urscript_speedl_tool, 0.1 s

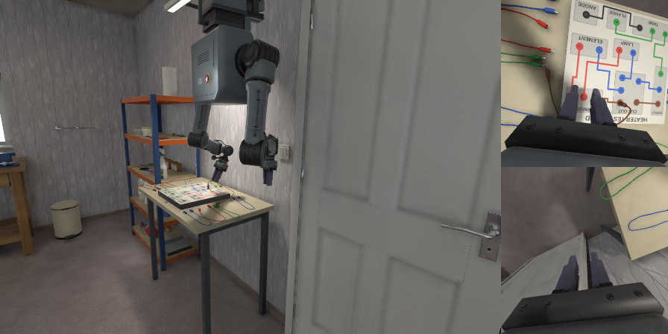R 95 344 1271, 0 100 0, -41 0 91, 25. L -227 419 1606, -38 91 -17, -59 -10 80, 25. Base. Camera 1355, 0 20 98, 100 -2 0

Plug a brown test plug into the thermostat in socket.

speedl(in_tool([0.000, 0.000, 0.000, 0.00, 0.00, 0.00]), a=5) # right
rq_move(186) # right
speedl(in_tool([-0.086, -0.180, 0.067, 0.37, 0.18, -0.27]), a=5) # left
rq_move(186) # left
set_base([0.000, 0.000, 0.00])
